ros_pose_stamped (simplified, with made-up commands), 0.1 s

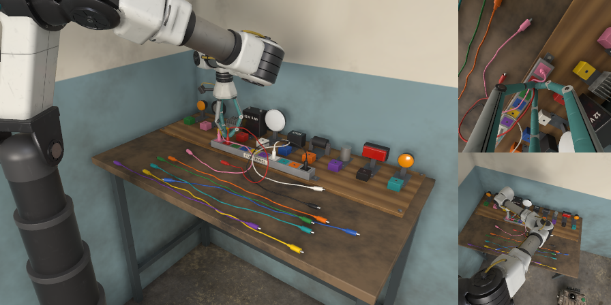R 590 -329 72, 1 0 -100, 89 -46 1, 2, tips 0 -3 200, 1 5 199, -12 7 199. Base. Camera -589 -516 608, 88 13 -46, 14 -99 -1
pose: {position: {x: 0.5898, y: -0.3292, z: 0.0724}, orientation: {x: 0.854, y: 0.520, z: 0.003, w: 0.004}}
gripper: {position: 0.0016}
thumb: {thumb_x: 0.0000, thumb_y: -0.0030, thumb_z: 0.2002}
index: {index_x: 0.0008, index_y: 0.0049, index_z: 0.1991}
middle: {middle_x: -0.0115, middle_y: 0.0072, middle_z: 0.1986}
base: {forward: 0.0000, left: 0.0000, turn_left: 0.000}

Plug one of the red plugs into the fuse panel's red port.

pose: {position: {x: 0.5878, y: -0.3304, z: 0.0661}, orientation: {x: 0.854, y: 0.521, z: -0.002, w: 0.001}}
gripper: {position: 0.0004}
thumb: {thumb_x: 0.0000, thumb_y: 0.0082, thumb_z: 0.1962}
index: {index_x: -0.0073, index_y: -0.0047, index_z: 0.1950}
middle: {middle_x: -0.0017, middle_y: 0.0014, middle_z: 0.1961}
